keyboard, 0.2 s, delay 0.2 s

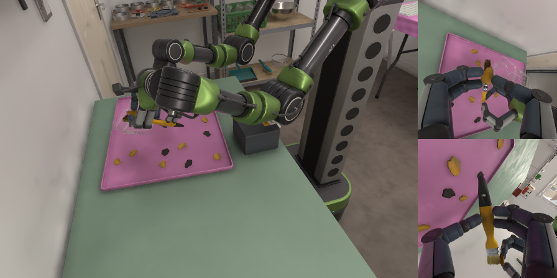R -154 468 633, 21 50 -84, 71 -67 -22, 15, tips 0 -17 129, 12 16 130, -12 15 130. L -224 380 571, -59 75 30, -21 -50 84, 12, tips 0 15 128, 12 -15 131, -12 -15 131. Base. Camera 1411, -5 64 77, 100 7 0

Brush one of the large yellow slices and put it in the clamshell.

R> d8 f5 w4 x15 L> x12
